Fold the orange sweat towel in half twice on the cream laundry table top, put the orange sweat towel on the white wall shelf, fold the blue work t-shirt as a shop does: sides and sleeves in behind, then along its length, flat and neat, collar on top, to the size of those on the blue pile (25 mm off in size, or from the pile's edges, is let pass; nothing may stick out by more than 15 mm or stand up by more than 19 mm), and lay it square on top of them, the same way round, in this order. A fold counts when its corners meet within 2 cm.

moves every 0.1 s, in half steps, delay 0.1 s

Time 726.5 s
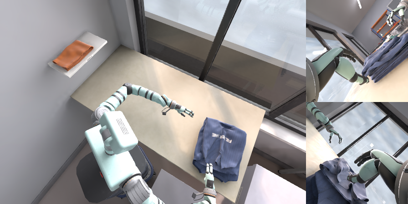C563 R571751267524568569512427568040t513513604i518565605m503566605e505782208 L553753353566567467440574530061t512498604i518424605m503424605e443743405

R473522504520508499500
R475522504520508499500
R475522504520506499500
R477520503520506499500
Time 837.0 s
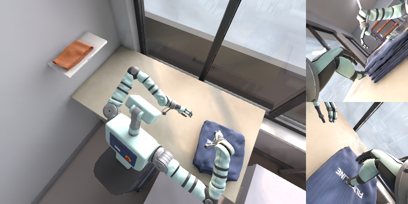C563 R588745309500600500538500593060t512503604i517576605m503576605e566745230 L553753353566567465441575531031t513483605i517439605m503439605e458712418

R460500540496498496500t500487499i500510500m500513500
R460502540495496494500i500508499
R459508538495496494500
R461512538495498494500
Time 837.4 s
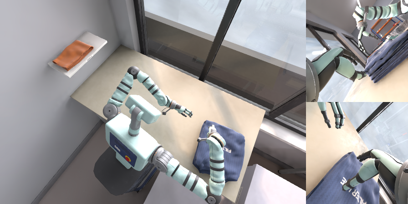C563 R580746318504600495536503593081t512490603i517588605m503589605e568738233 L553753353566567465441575530031t513483605i517439605m503439605e458712418

R462514532495496494500
R467516528496496496500
R469522522496498497500
R471530519
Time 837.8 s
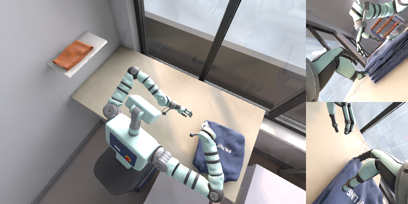C563 R573750325508599491534506594081t512490603i517589604m503590605e570730237 L553753353566567465441575531031t513483605i517439605m503439605e458712418

R476542514500498500500
R479550512
R486552507
R490550503
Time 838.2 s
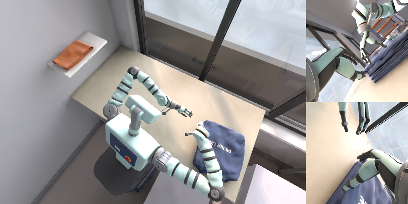C563 R568761328509599490533507594081t512490603i517589604m503590605e570727238 L553753353566567465441575531031t513483605i517439605m503439605e458712418

R494546501
R497544499
R499540498
R498534496
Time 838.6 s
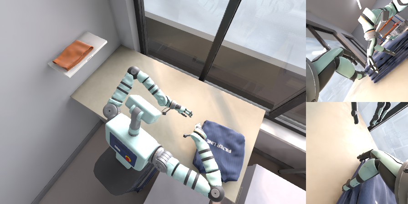C563 R568772329509599490533506594081t512490603i517589604m503590605e570729238 L553753353566567465441575531031t513483605i517439605m503439605e458712418

R504514496
R508492494
R510482493
R511482495
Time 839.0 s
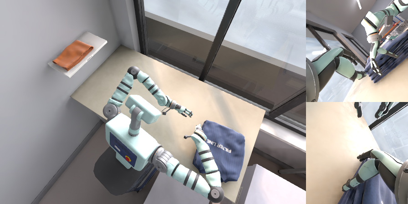C563 R569775328508599491533506594081t512490603i517589604m503590605e570731237 L553753353566567465441575531031t513483605i517439605m503439605e458712418

R513484494
R513486494
R512488492
R512488492
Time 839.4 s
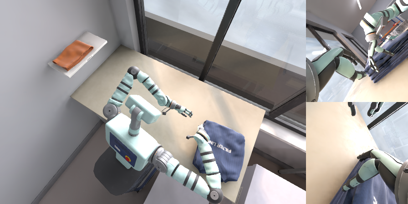C563 R572772327508599491533506594081t512490603i517589604m503590605e569734235 L553753353566567465441575530031t513483605i517439605m503439605e458712418

R512488492
R513488494
R514490493
R514490493
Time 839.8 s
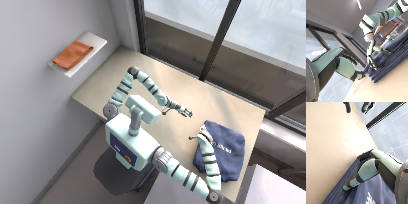C563 R576770325508599491533506594081t512490603i517589604m503590605e569736234 L553753353566567465441575531031t513483605i517439605m503439605e458712418

R513492491499500498500
R516494492
R516496492
R514496493m499499501
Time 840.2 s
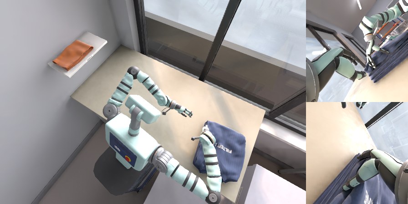C563 R580769324509599490533506594081t513490603i517589604m504590605e568738233 L553753353566567465441575531031t513483605i517439605m503439605e458712418

R508496494
Rm499499501
hold
hold
R485496505t500505501i500495501m500495499
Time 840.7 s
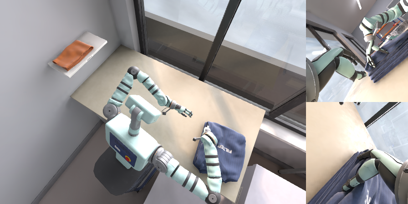C563 R582769323509599490533506594081t513489603i517589604m503590606e568739233 L553753353566567465441575531031t513483605i517439605m503439605e458712418

R471496510
R466494512t500506501i500494501m500496500
R464488513m500499500
R464482513t500508502i500496501m500497501
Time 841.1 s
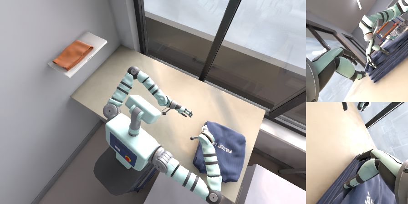C563 R577769325509599490533506594077t513494604i517583606m503585605e569736234 L553753353566567465441575531031t513483605i517439605m503439605e458712418

R467474510502500499500t500514501i500493501m500495500
R479466502t500501500i500500499m500498500
R491458496500500500500t500498500i500502500
R498450492t500493499i500503499m500499500
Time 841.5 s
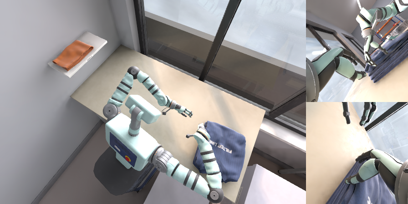C563 R571764327510599491533505594062t513505606i517577606m503581605e569731236 L553753353566567465441575530031t513483605i517439605m503439605e458712418

R500448491t500497499m500499500
R502456490501502502500
R503464487
R507468483504502503500
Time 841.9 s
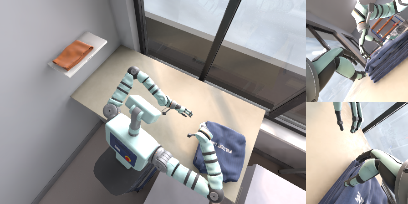C563 R571754325509599491534505594069t513499605i517580605m503581605e569730236 L553753353566567465441575531031t513483605i517439605m503439605e458712418

R513472480504502504500
R520476477504502504500
R522478473504502504500
R526480471504502504500
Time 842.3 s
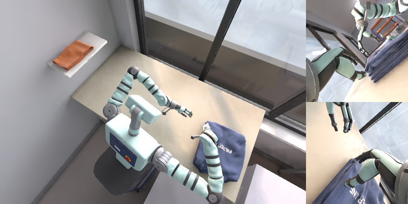C563 R575749321506600494535503594070t513498605i517580605m503581605e569734234 L553753353566567465441575531031t513483605i517439605m503439605e458712418

R530482470504504504500
R531486469504504503500
R531488469504502503500
R531490469504502503500
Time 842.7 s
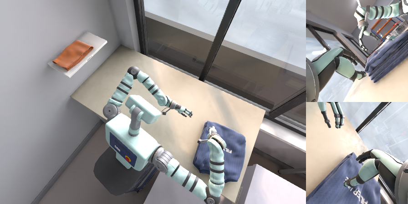C563 R582746314502600498537501593070t513498605i517580605m503581605e567740232 L553753353566567465441575531031t513483605i517439605m503439605e458712418

R529494472502502504500
R516496483
hold
hold
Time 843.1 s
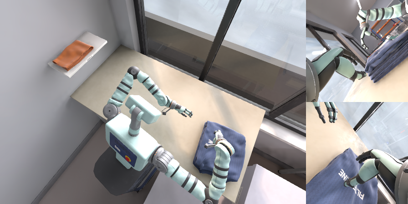C563 R588745309499600500538500593070t513498605i517580605m503581605e566744230 L553753353566567465441575531031t513483605i517439605m503439605e458712418

hold
R514496493t500495500i500505500m500505500
R532496484
R543496479502502499500
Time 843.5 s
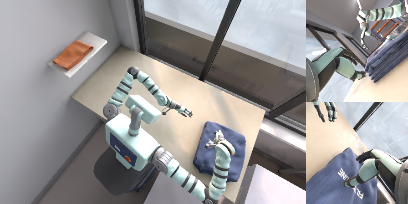C563 R590745308500600500538500593072t513497605i517582605m503582605e566744230 L553753353566567465441575530031t513483605i517439605m503439605e458712418

R549496478
R555498475499502498500
R560498472
R564496471499502498500
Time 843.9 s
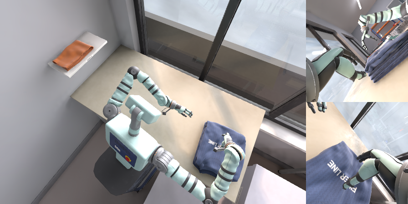C563 R601745303499600500539500592079t513493604i517585605m503585605e566745230 L553753353566567465441575531031t513483605i517439605m503439605e458712418

R567496469e513496518
R569496468501502497500
R571496467501504497500
R571496467
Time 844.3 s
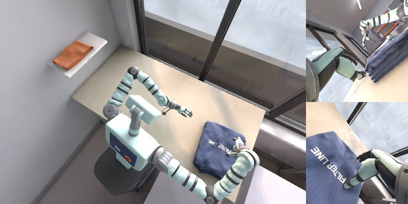C563 R617745297499600501540500592079t513493604i517585605m503586605e568744233 L553753353566567465441575530031t513483605i517439605m503439605e458712418

R567496469498502496500
R565496470
R562496471499502498500
R556496474
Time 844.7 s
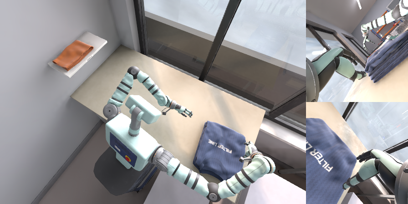C563 R633745290500600500541500591079t513493604i517585605m503586605e571739237 L553753353566567466441575530031t513483605i517439605m503439605e458712418

R551496477
R545494478500504496500e513472531
R535492480e520492535
R519494488
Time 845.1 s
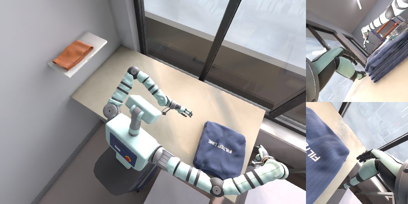C563 R645745285500600500542500591079t513493604i517585605m503586605e574730244 L553753353566567466441575530031t513483605i517439605m503439605e458712418

hold
hold
R493496499
hold
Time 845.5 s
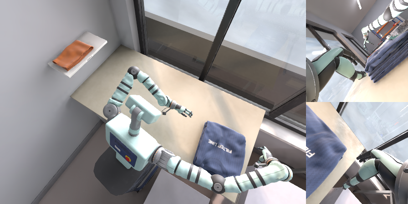C563 R648745283500600500542500591079t513493604i517585605m503586605e575730246 L553753353566567465441575531031t513483605i517439605m503439605e458712418

hold
hold
hold
R493498499
hold
